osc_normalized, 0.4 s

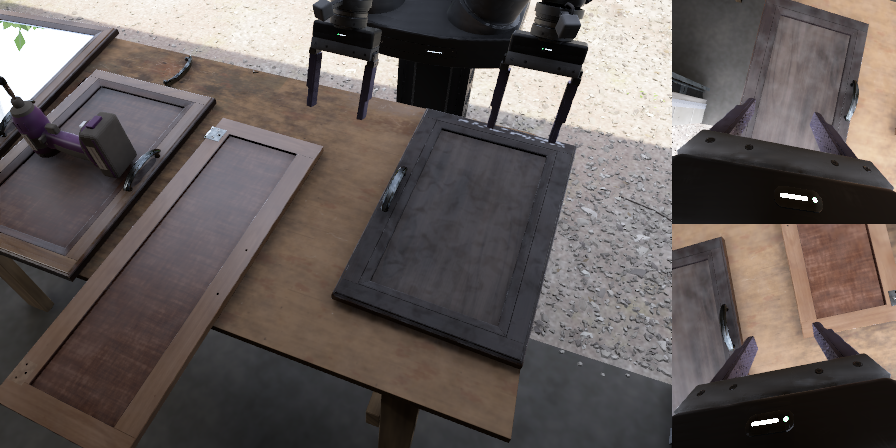R 542 -32 142, 42 -2 -91, -2 -100 1, 89. L 524 296 174, 42 -1 -91, -1 -100 0, 89. Camera 1249 289 793, -55 -26 -79, -38 92 -4

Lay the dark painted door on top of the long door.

[0.142, 0.303, -0.112, -0.004, -0.283, -0.005, -0.62, 0.093, 0.166, -0.182, -0.019, -0.273, -0.003, -0.61]
